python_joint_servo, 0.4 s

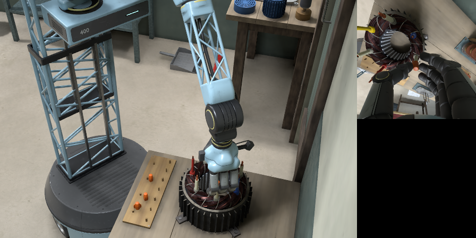R joints -12 61 -20 80 -155 -43 -173, 849 -12 1028, 1 -1 -100, 91 -41 1, 13, tips 0 -21 176, 30 16 178, 0 16 179, -30 16 178. Torso joints 759. Base. Camera 1483 -677 2140, -57 46 -68, 62 78 1
arm.servo_j([-0.202, 1.058, -0.349, 1.393, -2.704, -0.758, -3.020])
arm.gripper.move(0.013)
arm.move_thumb(0.000, -0.021, 0.176)
arm.move_index(0.030, 0.016, 0.178)
arm.move_middle(0.000, 0.016, 0.179)
arm.move_ring(-0.030, 0.016, 0.178)
torso.move(0.759)
base.move(0.000, 0.000, 0.000)

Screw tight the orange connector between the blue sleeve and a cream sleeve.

arm.servo_j([-0.216, 1.063, -0.371, 1.392, -2.679, -0.764, -2.934])
arm.gripper.move(0.000)
arm.move_thumb(0.000, -0.009, 0.171)
arm.move_index(0.030, 0.011, 0.176)
arm.move_middle(0.000, 0.009, 0.176)
arm.move_ring(-0.030, 0.012, 0.176)
